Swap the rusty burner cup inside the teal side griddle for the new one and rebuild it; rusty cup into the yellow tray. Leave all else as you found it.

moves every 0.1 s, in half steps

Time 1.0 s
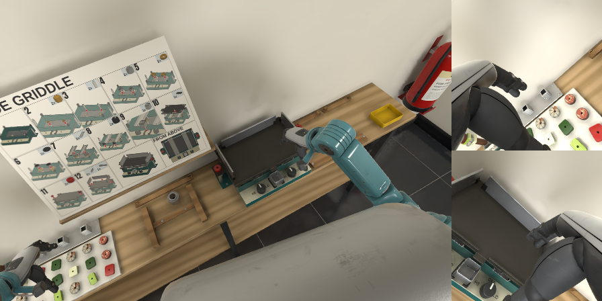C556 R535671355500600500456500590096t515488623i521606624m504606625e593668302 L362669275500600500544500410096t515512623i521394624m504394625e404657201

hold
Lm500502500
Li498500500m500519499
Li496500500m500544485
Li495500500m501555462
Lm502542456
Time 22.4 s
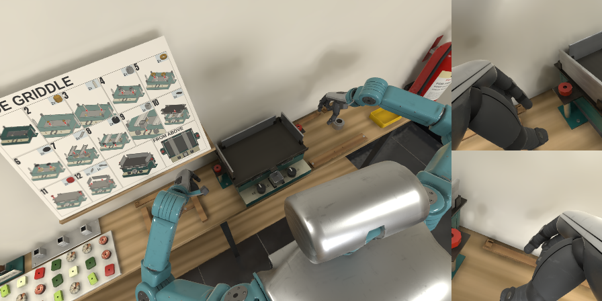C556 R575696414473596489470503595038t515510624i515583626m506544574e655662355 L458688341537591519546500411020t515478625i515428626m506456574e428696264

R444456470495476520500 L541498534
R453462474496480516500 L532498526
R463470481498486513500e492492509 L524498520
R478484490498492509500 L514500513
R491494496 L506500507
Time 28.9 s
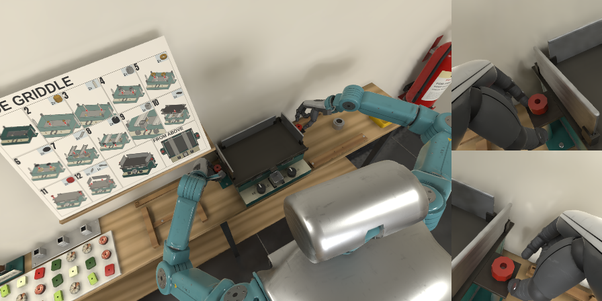C556 R555704411462591480454500589018t513525624i515572625m506544574e647666362 L466704359538591519545500411021t515477624i515426626m506456574e437704273

R509498481t502498500 L482498516i501511498
L484500530
L491502519i500498500
Li500496501
Li500496501
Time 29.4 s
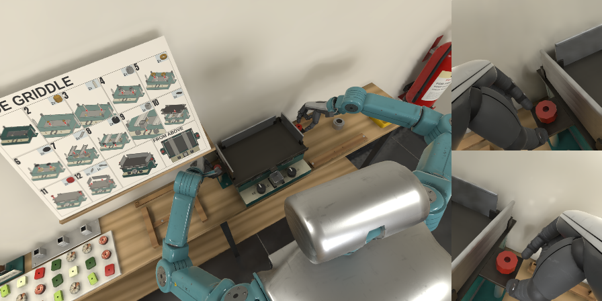C556 R556704410462590480454500589020t515522624i515572625m506544574e648666361 L463704362538591519545500411019t515477624i515430625m506456574e437703275

hold
R504500491 L495500512
R511500472 L488500531
R508500471 L495500533501498502500
R489500484 L513500515
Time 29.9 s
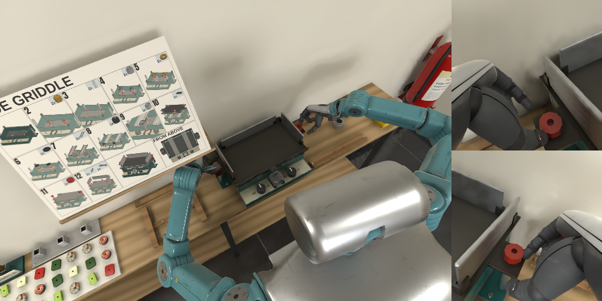C556 R557704405462591481455500589021t515522624i515573625m506544574e651665359 L462703367537591519546500411022t513480624i516429625m506456574e438702278

R476500495 L524502505
R468502490 L530502510
R467502480i501496500 L532502518t507497500
R471502473i502493500 L532502526t509494500
R472502496i502490500 L531502506t510490500e507502509
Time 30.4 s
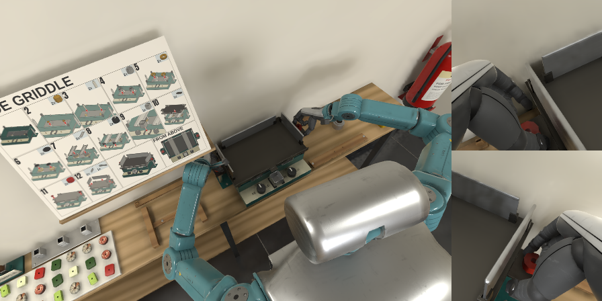C556 R550703402462591481454500589023t515522624i514578626m506544574e647667362 L468704370537591519546500411027t514485625i516429625m506456574e441703283

R468502542i501489500e461504530 L532500458t506488499
R477500557i500495500 L520500440t501495499
R503498532i499501500 L496500466t497500500
R524500512 L478500490t496503500
R532500511t498503500i500503500 L470502490
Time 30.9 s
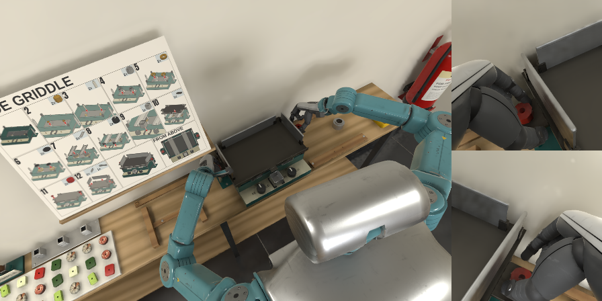C556 R549704410462590480454501589024t519517625i515570626m506544574e643667365 L471704363537591520546501411021t516477624i516424626m506456574e439704278

R528500519t496505500 L468502482
R527500528t495508500 L471502473i499508499
R529500506t495511499 L474500495i499510499
R534500459t497512499 L469500544i500510499
R523500441t500505499 L478500560i500504499
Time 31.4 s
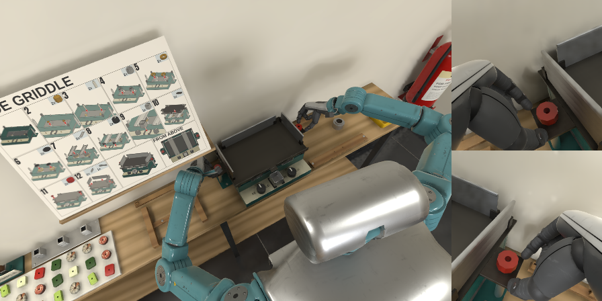C556 R557704408462591480454500589017t513525624i515572626m506544574e648666361 L462704365537591519546500411019t515478624i515431625m506456574e437703275

R496500466t501499500 L506500534i500499500
R476500488t502497500 L522500510i500497500
R468500490t501497500 L530502510
R469502480t501498500i501495499 L532502518t506497501
R473502472 L531502527t509493501
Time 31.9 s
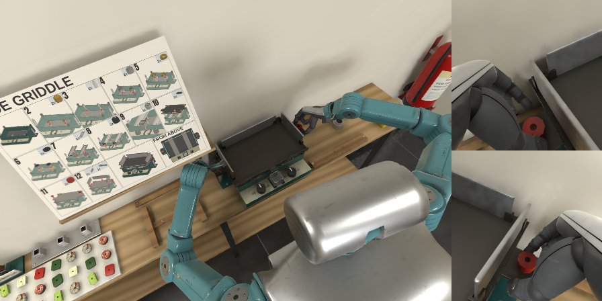C556 R551704403462591481455500589023t515523624i514578626m506544574e648666361 L468704369537591519546500411028t512486625i515429625m506456574e440702281

R472502496i501490499 L528500504t509489500
R467502543i501489499 L532500458t506488499
R477500557i501495499e464504527 L520502440t501495499
R503500532i500501500e493494506 L494500466t498501500
R524498512 L478500490t497503500
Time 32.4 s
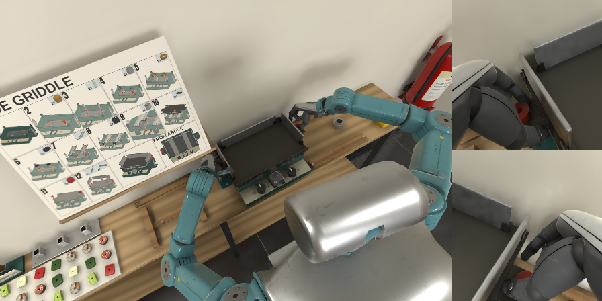C556 R547704410462590480454501589022t519520625i516569625m506543574e642667366 L472704363537591520546501411019t517476624i516425625m506456574e440705278

R532500511t497502500i499503501 L470500490t497503500i499503500
R530498518t495504499 L470500482i499505500
R527498528t494507499 L473502472i499508499
R527500507t495510499 L474502497i500510499
R533500457t497510499 L469502544i501510499
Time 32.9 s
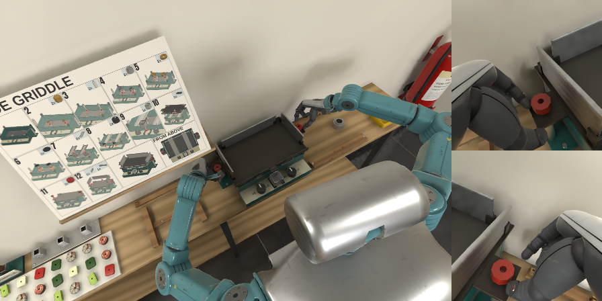C556 R555704412462590480454500589020t513522624i515572626m506544574e646666363 L464704361537591519546500411020t515478624i515429625m506456574e437704273

R525500441t500504500 L478498560i501504500
R496500466t502499500 L505498532i500499500
R476500488 L522500510i500497500
R468500490t502498500 L528502511
R467502480i502496499 L532502518t506497500
